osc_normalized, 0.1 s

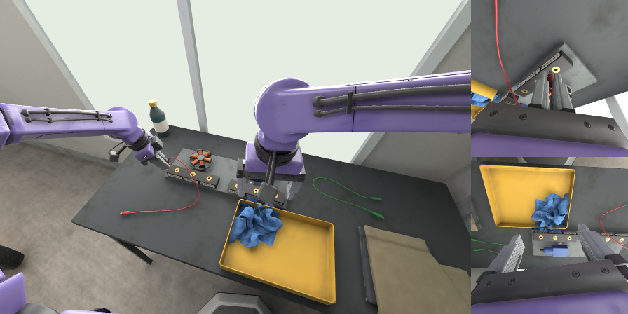R 356 -45 1003, 0 0 -100, 0 100 0, 94. L 544 287 831, 11 -28 -95, 93 37 0, 11. Base. Camera 128 6 1372, 65 4 -76, 7 -100 0

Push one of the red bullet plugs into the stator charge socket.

[0.000, 0.000, 0.000, 0.000, 0.000, 0.000, -1.00, 0.030, -0.019, -0.034, -0.084, -0.049, 0.054, 1.00, 0.000, 0.000, 0.000]
